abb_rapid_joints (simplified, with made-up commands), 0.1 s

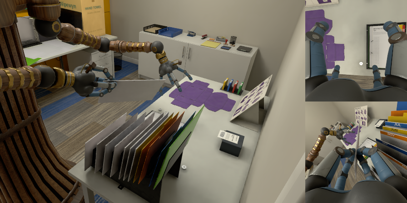R joints 46 103 -108 145 -2 -39 -90, 547 83 457, 51 79 -33, -4 -37 -93, 3, tips 0 -11 178, 12 2 177, 2 11 177, -10 -1 177. L joints 85 63 -82 99 59 -69 131, 721 610 237, 54 0 -84, 44 -86 28, 195, tips 0 110 179, 110 0 179, 0 -110 179, -110 0 179. Torso joints 399. Base. Camera 988 -654 896, -27 81 -53, 93 35 6
T_ROB_R: MoveAbsJ [45.6,103.3,-108.1,145.1,-2.2,-39.0,-89.6], v10, fine, tool0;
T_ROB_R: g_MoveTo 2.6;
T_ROB_R: Set_thumb [0.0,-11.0,177.6];
T_ROB_R: Set_index [11.7,1.6,176.9];
T_ROB_R: Set_middle [1.5,11.2,177.1];
T_ROB_R: Set_ring [-10.4,-1.3,176.8];
T_ROB_L: MoveAbsJ [85.0,63.0,-82.1,98.5,58.7,-68.7,130.8], v10, fine, tool0;
T_ROB_L: g_MoveTo 195.4;
T_ROB_L: Set_thumb [0.0,109.5,178.9];
T_ROB_L: Set_index [109.8,0.0,178.8];
T_ROB_L: Set_middle [0.0,-109.8,178.8];
T_ROB_L: Set_ring [-109.8,0.0,178.8];
Set_torso [399.4];
Set_base [0.0,0.0,0.0];

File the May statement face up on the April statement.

T_ROB_R: MoveAbsJ [36.9,93.7,-110.4,144.3,-3.5,-55.6,-88.1], v400, fine, tool0;
T_ROB_R: g_MoveTo 0.0;
T_ROB_R: Set_thumb [1.0,12.0,161.6];
T_ROB_R: Set_index [-19.3,-3.9,153.9];
T_ROB_R: Set_middle [-4.5,-20.8,153.1];
T_ROB_R: Set_ring [17.6,3.3,156.8];
T_ROB_L: MoveAbsJ [85.0,63.0,-82.1,98.6,58.7,-68.7,130.8], v10, fine, tool0;
T_ROB_L: Set_thumb [0.0,109.8,178.8];
T_ROB_L: Set_index [109.9,0.0,178.8];
T_ROB_L: Set_middle [0.0,-109.9,178.8];
T_ROB_L: Set_ring [-109.9,0.0,178.8];
Set_base [-0.1,0.1,0.0];
